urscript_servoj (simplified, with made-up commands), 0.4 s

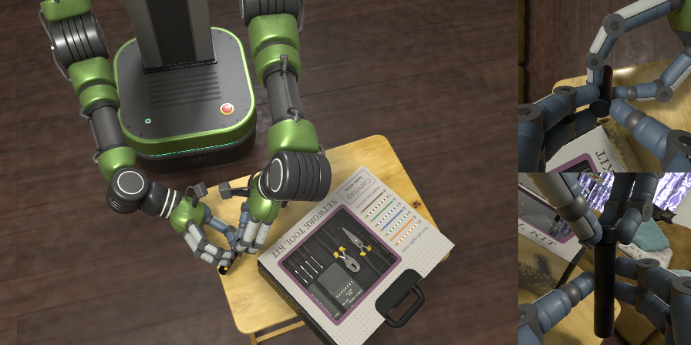R joints -10 33 51 67 -59 -24, 797 59 705, 81 59 1, 46 -65 60, 12, tips 0 -15 145, 12 15 146, -12 13 145. L joints -4 65 27 19 -111 -9, 787 85 744, 31 -42 -85, -93 6 -37, 8, tips 0 12 145, 12 -13 147, -12 -13 146. Torso joints 371. Camera 1073 53 1573, -45 10 -89, 19 98 1
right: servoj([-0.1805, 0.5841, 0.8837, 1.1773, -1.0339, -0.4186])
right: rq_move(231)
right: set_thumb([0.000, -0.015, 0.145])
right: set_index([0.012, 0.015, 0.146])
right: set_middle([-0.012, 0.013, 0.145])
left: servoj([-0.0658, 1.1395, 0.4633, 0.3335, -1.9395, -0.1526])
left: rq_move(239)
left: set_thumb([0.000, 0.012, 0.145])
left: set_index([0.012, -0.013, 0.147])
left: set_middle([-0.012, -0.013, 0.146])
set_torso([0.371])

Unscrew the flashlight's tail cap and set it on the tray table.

right: servoj([-0.1807, 0.5811, 0.8896, 1.1745, -1.0349, -0.4183])
right: rq_move(255)
right: set_thumb([0.000, 0.012, 0.131])
right: set_index([0.012, -0.008, 0.135])
right: set_middle([-0.012, -0.012, 0.132])
left: servoj([0.0122, 1.0068, 0.6362, 0.9375, -1.8285, 0.7625])
left: rq_move(255)
left: set_thumb([0.000, -0.003, 0.138])
left: set_index([0.012, -0.001, 0.142])
left: set_middle([-0.012, -0.002, 0.142])
